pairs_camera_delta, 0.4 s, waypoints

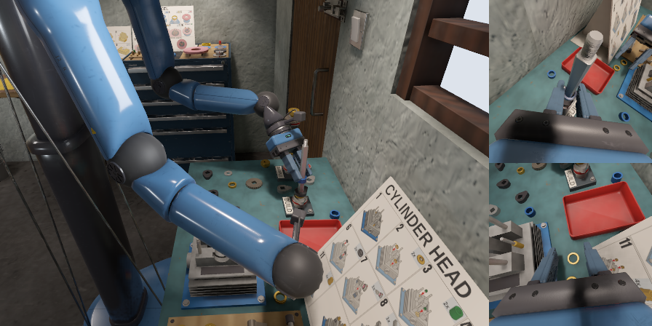R 87 216 656, 5 27 96, 100 1 -5, 50. L 156 31 818, 42 88 -20, -85 30 -44, 25. Base. Camera 589, -2 -84 -54

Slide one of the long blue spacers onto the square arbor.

R: position x=+0 y=+0 z=+0 | L: position x=+1 y=+29 z=+19 rotation rx=+0.1 ry=-0.1 rz=-0.1 grip=-25 | base forward=+0 left=+0 turn_left=+0.0
